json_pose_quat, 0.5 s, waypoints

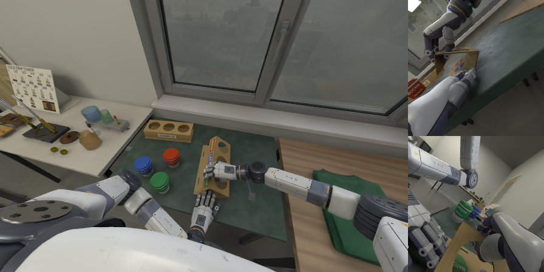R 402 77 791, -8 58 -81, -11 81 58, 0, tips 18 52 118, 21 65 125, 4 66 125, -12 66 121, -27 65 109. L 283 52 677, 31 0 -95, -95 0 -31, 30, tips 56 -104 74, 27 -143 98, 4 -154 102, -18 -145 98, -40 -124 84. Base. Camera 124 21 1402, 65 19 -74, 28 -96 0
{"right": {"position": [0.402, 0.077, 0.791], "rotation": [0.020, 0.065, -0.950, -0.304], "gripper": 0.000, "thumb": [0.018, 0.052, 0.118], "index": [0.021, 0.065, 0.125], "middle": [0.004, 0.066, 0.125], "ring": [-0.012, 0.066, 0.121], "little": [-0.027, 0.065, 0.109]}, "left": {"position": [0.283, 0.052, 0.677], "rotation": [0.111, -0.697, 0.699, -0.114], "gripper": 0.030, "thumb": [0.056, -0.104, 0.074], "index": [0.027, -0.143, 0.098], "middle": [0.004, -0.154, 0.102], "ring": [-0.018, -0.145, 0.098], "little": [-0.040, -0.124, 0.084]}, "base": [0.000, 0.000, 0.000]}

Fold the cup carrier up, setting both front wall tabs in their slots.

{"right": {"position": [0.401, 0.110, 0.773], "rotation": [0.007, 0.066, -0.993, -0.099], "thumb": [0.019, 0.068, 0.108], "index": [0.020, 0.052, 0.120], "middle": [0.004, 0.059, 0.122], "ring": [-0.012, 0.063, 0.120], "little": [-0.027, 0.063, 0.109]}, "left": {"position": [0.277, 0.054, 0.665], "rotation": [0.084, -0.697, 0.707, -0.086], "gripper": 0.015, "index": [0.027, -0.137, 0.104], "middle": [0.005, -0.132, 0.120], "ring": [-0.017, -0.140, 0.104], "little": [-0.040, -0.125, 0.083]}, "base": [0.000, 0.000, 0.001]}
